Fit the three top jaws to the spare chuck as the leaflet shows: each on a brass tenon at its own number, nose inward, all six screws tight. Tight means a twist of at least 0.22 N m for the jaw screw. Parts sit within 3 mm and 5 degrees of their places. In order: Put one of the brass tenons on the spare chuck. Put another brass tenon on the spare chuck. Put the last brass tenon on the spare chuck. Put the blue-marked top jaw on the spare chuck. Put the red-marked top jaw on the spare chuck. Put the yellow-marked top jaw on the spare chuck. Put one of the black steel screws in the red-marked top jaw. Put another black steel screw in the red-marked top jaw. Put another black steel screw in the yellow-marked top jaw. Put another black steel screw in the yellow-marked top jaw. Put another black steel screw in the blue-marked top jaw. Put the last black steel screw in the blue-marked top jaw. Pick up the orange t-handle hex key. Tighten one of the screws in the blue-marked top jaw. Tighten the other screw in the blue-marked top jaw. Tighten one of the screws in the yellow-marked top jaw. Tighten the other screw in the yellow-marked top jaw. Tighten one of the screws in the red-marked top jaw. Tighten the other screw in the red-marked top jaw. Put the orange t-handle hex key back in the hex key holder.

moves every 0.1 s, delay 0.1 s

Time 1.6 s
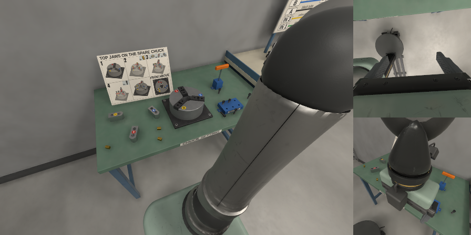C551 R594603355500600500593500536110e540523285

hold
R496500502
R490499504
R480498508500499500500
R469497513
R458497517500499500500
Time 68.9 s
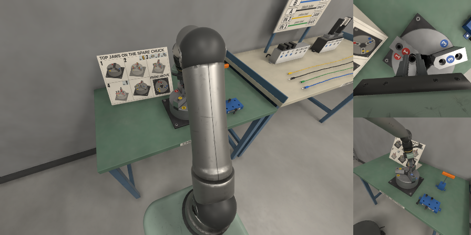C551 R515635423511597524591500458015e517541327

R500506500
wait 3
R500499500500500500516
hold
R500500500
hold
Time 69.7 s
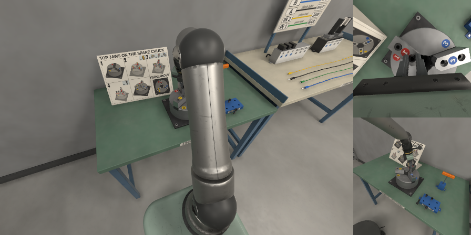C551 R515637423511597524591500458015e517542328

hold
hold
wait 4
R500497500
R501493500
R506487499
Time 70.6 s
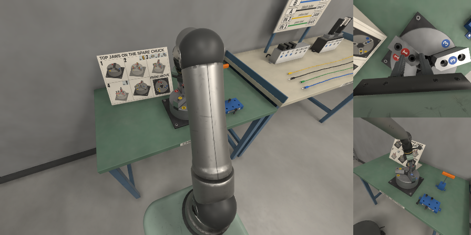C551 R515637423511597524591500458031e517541327

R515485498499499501500
R535491497496498502500
R553499495494498503500
R561507494493497503500
R562512493492496503503
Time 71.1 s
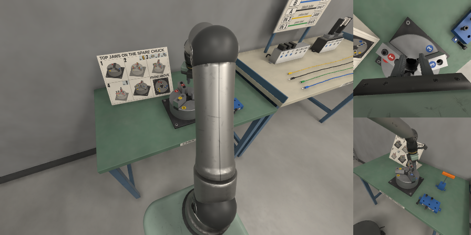C551 R529632422508598519592500460031e524540327

R562517494492496503500
R561520493492497503500
R559524493493497502500
R555527494494497502500
R542526496495498501500
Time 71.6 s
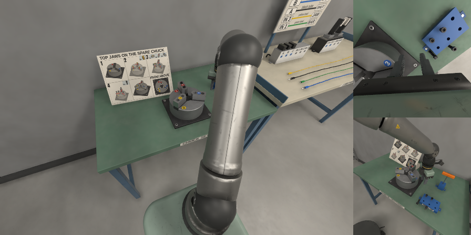C551 R566644418501600504595500467034e545550336

R528522497497499500500
R513516498
R505509499500500500500
R501504500
hold
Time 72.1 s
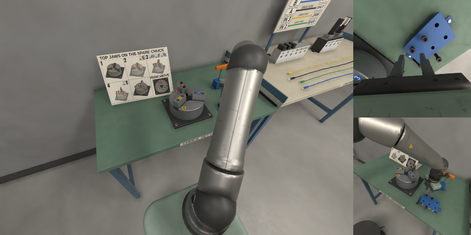C551 R577652416500600500595500469034e550554340

hold
hold
R500507501
R501514501
R501519501
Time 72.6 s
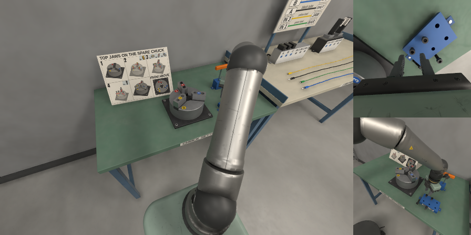C551 R577655417500600500595500469034e550555340

R500519500
R500515500
R500509500
R500504500
hold
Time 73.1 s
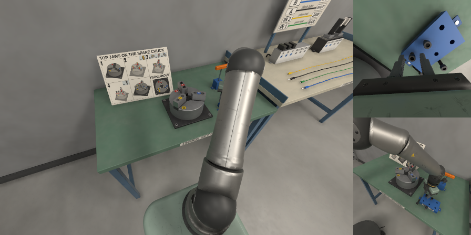C551 R577663417500600500595500469034e551559343

hold
R500500500500500500465
hold
hold
hold
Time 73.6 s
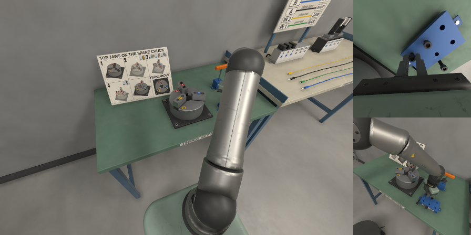C551 R577663417500600500595500469015e551559343

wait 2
R500496500
R500491500
R500483500
R499474500
R493461498
R485451496
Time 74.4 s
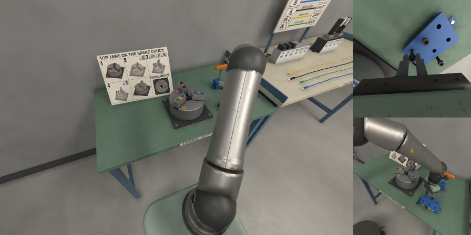C551 R577655417500600500595500469015e550556341

R473449492e487474478
R461453488
R452461485
R446468484
R443476483499501500500
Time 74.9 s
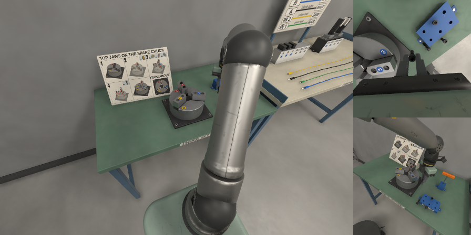C551 R560630412500600501595500469015e541541328

R440482482
R439488482
R438493482
R438499482
R441505482500501501500
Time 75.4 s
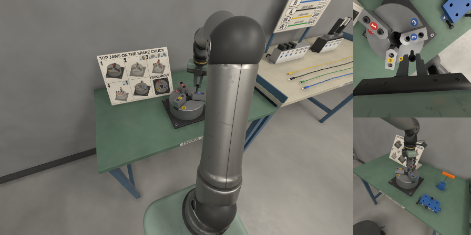C551 R527621402501600500595499468015e528533316

R454512486
R469515491
R485514496
R495510499
hold
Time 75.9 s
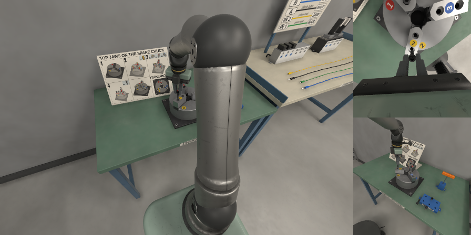C551 R505627395500600500594500467015e522532314

R500502500
hold
hold
R500501500
R500503500
R500505500
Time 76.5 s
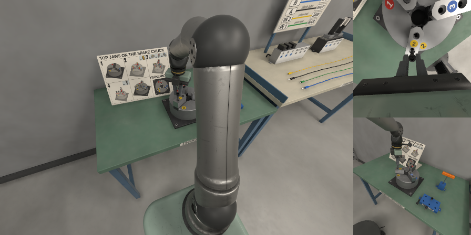C551 R505629395500600500594500467015e522532314

R500507500
R500511500
R500515500
R500515500
R500513500
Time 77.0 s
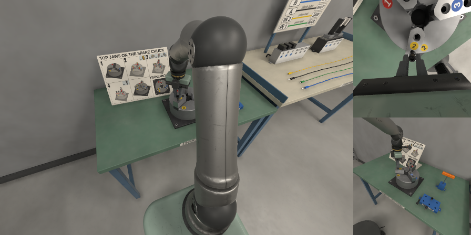C551 R505635395500600500594500467015e521534317

R500510500
R500506500
hold
hold
hold
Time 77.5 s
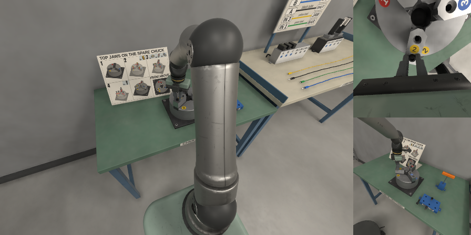C551 R505638395500600500594500467015e521534318

R500500500500500500516
hold
hold
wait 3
R500497500
R501494500
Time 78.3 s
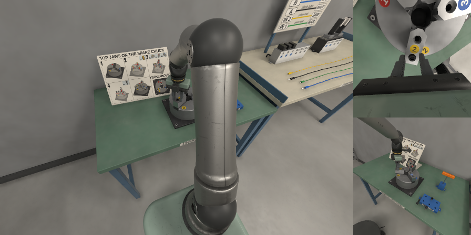C551 R505638395500600500594500467031e521534318

R505489502
R512485504
R530486509
R547490515
R558495518500501500500
